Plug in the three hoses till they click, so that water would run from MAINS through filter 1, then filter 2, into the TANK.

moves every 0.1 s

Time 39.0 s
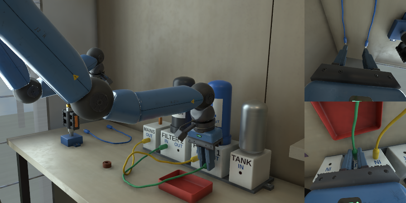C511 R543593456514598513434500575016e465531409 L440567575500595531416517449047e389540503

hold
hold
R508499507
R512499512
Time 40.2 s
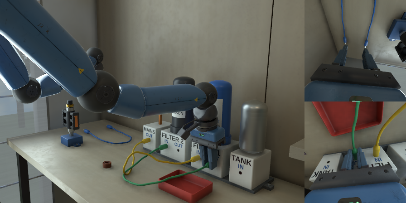C511 R545593458514598513433500575016e469527411 L439567575500595531416517448047e389540503

R500500500502500498500
R497500499501500499500
R497500499
hold
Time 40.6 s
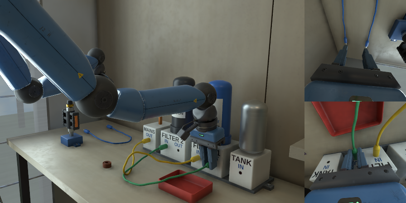C511 R545593458515598513434500575016e467529410 L440568576500595531416516448047e389540503

hold
R497499499501500500520
hold
hold
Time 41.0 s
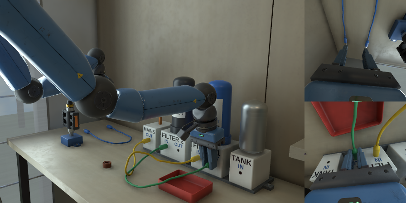C511 R545593458515598514434500575016e467529410 L440568576500595531416516448047e389540503

hold
hold
hold
R499495498 L502501505499499501500
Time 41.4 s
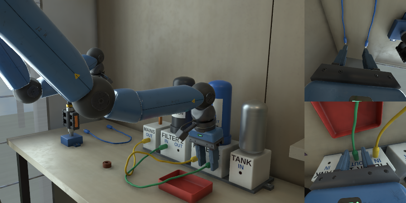C511 R544592457515598514434500575036e466530409 L440568575500595531416516448047e389540503

R496484495 L506504514498497502500
R495474488 L510506522496495503500
R498466480 L511507527495494503500
R504463475 L512507529495493503500
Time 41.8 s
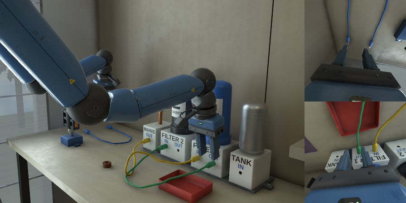C511 R543580451516598514434500575036e463533406 L445571586493597524420509441047e396533512

R509463471 L513507528495493504500
R510468473 L512506525495494503500
R508476479 L510505522496495502500
R505485486 L506503515497497501500
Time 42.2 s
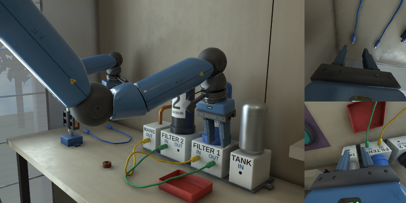C511 R546568440515598514434499575036e466532402 L450574596486598516425500434047e405519525

R502493494 L502501506
L500500501
hold
hold
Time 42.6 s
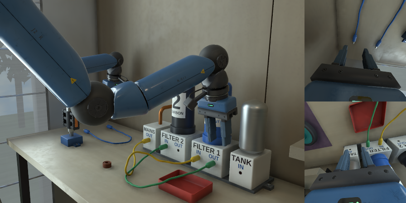C511 R547567439515598514434500575036e467532402 L450574597486598516425500434047e406516527

hold
hold
R500505500e499505500 L500505500e501504500
R500513500e499514500 L500513500e501512500
R499520500e499520500 L500520500e501519500
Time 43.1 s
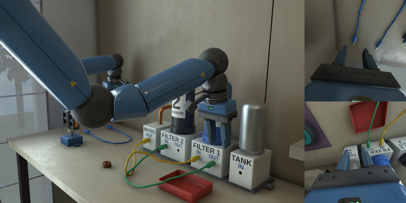C511 R547570439515598514434500575036e467534402 L450577597486598516425500434047e406519527

R500524500e498522500 L500524500e500521500
R500524500e499521500 L500523500e500520500
R500521500e499520500 L500521500e500520500
R500518500e500520500 L500519500e500520500
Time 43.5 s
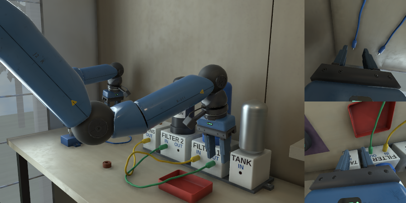C511 R547580440515598514434500575036e467544402 L450587597486598516425500434047e406528527

R500514500e501520501 L499514500e500520500
Re501513501 L499506500e500513500
hold
hold
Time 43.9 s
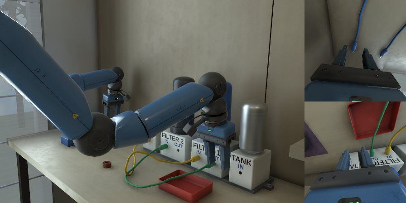C511 R547584440515598514434500575036e467549402 L450591597486598516425500434047e406533527

R499501499
L500500499
L500501500500500500497
L498507503
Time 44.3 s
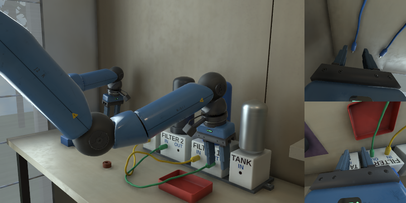C511 R547584439515598514434500575036e467549402 L450591597486598516425500434047e406533527

L495514506500501500500
L494520508500502500500
L495522508500502500494
L497520505
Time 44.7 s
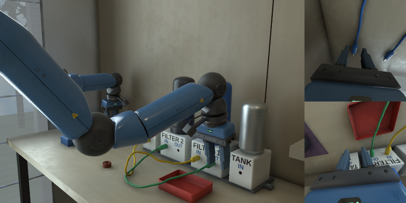C511 R547584439515598514434500575036e467549402 L448599600486598516424500435038e406531529

L498516502
L499508501
hold
hold
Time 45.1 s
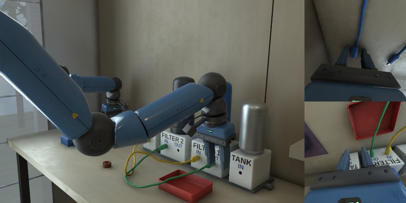C511 R547584439515598514434500575036e467549402 L447604601486598516424500435038e406529530

L500500500500500500462
L500500500
hold
hold
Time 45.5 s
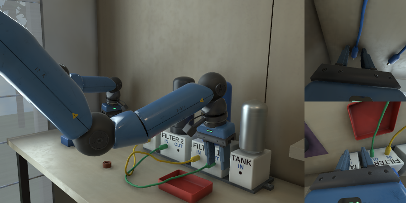C511 R547584439515598514434500575036e467549402 L447604601486598516424500435029e406529530

hold
hold
hold
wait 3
L500486499
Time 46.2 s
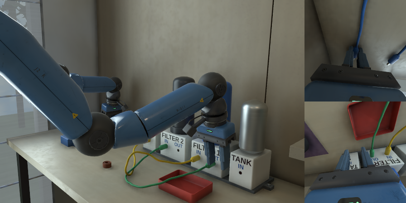C511 R547584439515598514434500575036e467549402 L447604601486598516424500435016e406529530

L500473496500501500500
L502469485500506500500
L503471471500511500500
L504479459500515501500
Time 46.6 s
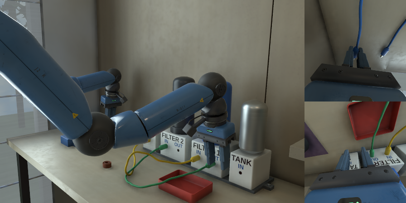C511 R547584440515598514434500575036e467549402 L448591594489598517418501442016e403539523

L505489451500518501500
L506495448500519500500
L506496447500519500500
L506495447501519499500
